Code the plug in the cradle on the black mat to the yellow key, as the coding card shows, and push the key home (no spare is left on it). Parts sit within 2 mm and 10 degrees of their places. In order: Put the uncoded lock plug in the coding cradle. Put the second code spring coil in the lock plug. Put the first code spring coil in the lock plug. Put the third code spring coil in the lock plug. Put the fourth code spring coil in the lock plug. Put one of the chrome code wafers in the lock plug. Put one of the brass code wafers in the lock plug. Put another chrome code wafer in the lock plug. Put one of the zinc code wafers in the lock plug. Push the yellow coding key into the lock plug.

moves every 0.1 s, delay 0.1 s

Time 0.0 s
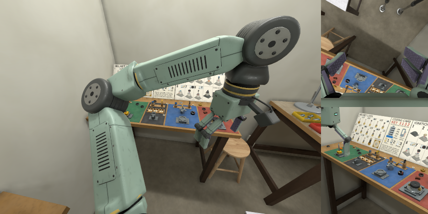C534 R543566305500600500407500464120e460540316

hold
B503499496
B511497486
B521494473
B531491459
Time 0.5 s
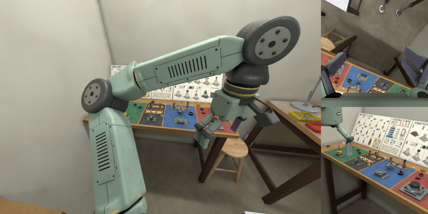C534 R543566305500600500407500464120e459541315

B538488448
B545485439
B550483434
B552483431
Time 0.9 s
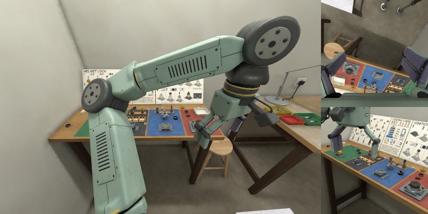C534 R543566305500600500407500464120e458540312

B551483430
B550483431
B546484438
B541486445
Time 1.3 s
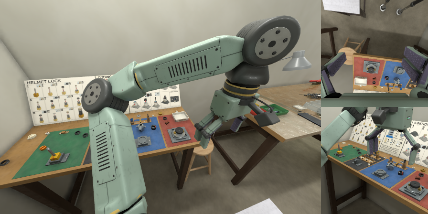C534 R543566305500600500407500464120e458540312

B533490456
B523493468
B513496481
hold
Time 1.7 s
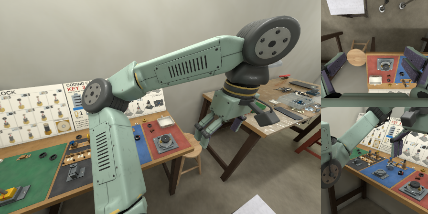C534 R543566305500600500407500464120e460540315

hold
hold
hold
hold
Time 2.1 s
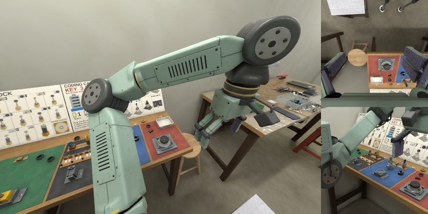C534 R543566305500600500407500464120e460540316

hold
R485503503500492500460
R468507506500482500460
R455509508500476500460
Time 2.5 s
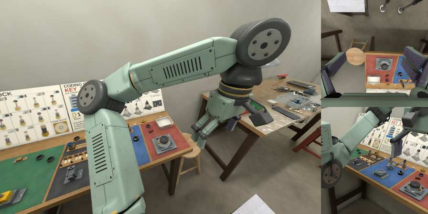C534 R538567306500600500410500456117e457541315

R450510509500473500460
R448511510500471500460
R446511510500470500460
R446511510500470501460e455505451
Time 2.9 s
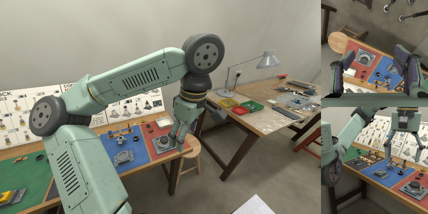C534 R516572310501600500436501423084e436546303

R447511510499471501460e460498443
R446511510499470501468e466503446
R447511510500471501500e473502446
R446512511500470501500e479496442
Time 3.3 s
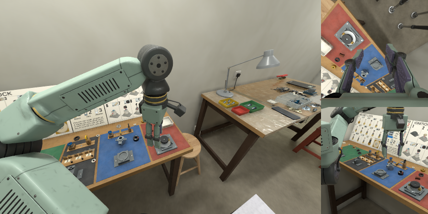C534 R493577314501600500477500403047e418549281

R447511510501470501500e484500449
R447511510500471501500e488506460
R447511511499471501500
R446511511498470502500
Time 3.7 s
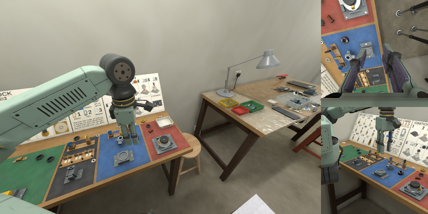C534 R469582319500600499521499402038e410550259

R447511511497470503500
R447511512496470503500
R448511513495470504500
R446512513494470504500
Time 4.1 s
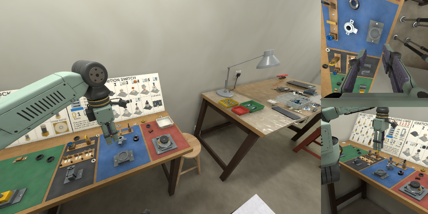C534 R445587323499600493563495423038e409551249

R448511513494470504500
R448511513494470504500
R448511513494470504500
R446512513494470504500
